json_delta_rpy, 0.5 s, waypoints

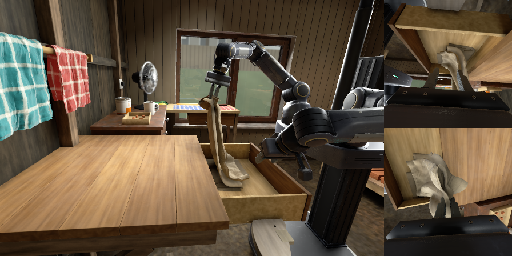R 577 -69 1047, 21 0 -98, 98 -1 21, 10. L 453 270 896, 0 -70 -71, 100 -1 0, 45. Base. Camera 761 783 1156, -10 -95 -28, -99 10 4

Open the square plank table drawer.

{"right": {"position": {"x": 27.6, "y": -2.3, "z": -29.5}, "rotation": {"roll": 0.0, "pitch": -0.1, "yaw": 0.0}, "grip": 0.05}, "left": {"position": {"x": 0.0, "y": -0.1, "z": 0.0}}, "base": {"forward": -0.2, "left": 0.0, "turn_left": 0.0}}
